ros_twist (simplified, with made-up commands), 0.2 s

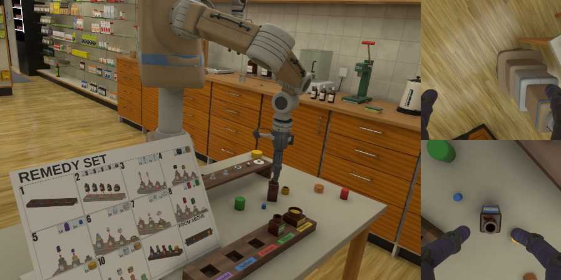R 294 -398 98, 0 0 -100, 34 94 0, 50, tips 0 -33 146, 0 33 146. L 344 323 418, 0 0 -100, 0 -100 0, 126, tips 0 75 146, 0 -74 147. Base. Camera -167 -1325 547, 24 91 -33, 97 -23 6

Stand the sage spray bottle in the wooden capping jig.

right_twist: {linear: {x: 0.001, y: -0.003, z: -0.062}, angular: {x: -0.04, y: -0.04, z: -0.05}}
right_gripper: {position: 0.040}
right_thumb: {thumb_x: 0.000, thumb_y: 0.027, thumb_z: 0.000}
right_index: {index_x: 0.000, index_y: -0.023, index_z: 0.000}
left_twist: {linear: {x: 0.000, y: 0.000, z: 0.000}, angular: {x: 0.00, y: 0.00, z: 0.00}}
left_gripper: {position: 0.126}
left_thumb: {thumb_x: 0.000, thumb_y: 0.000, thumb_z: 0.000}
left_index: {index_x: 0.000, index_y: 0.000, index_z: 0.000}
cmd_vel: {linear: {x: 0.000, y: 0.000}, angular: {z: 0.00}}
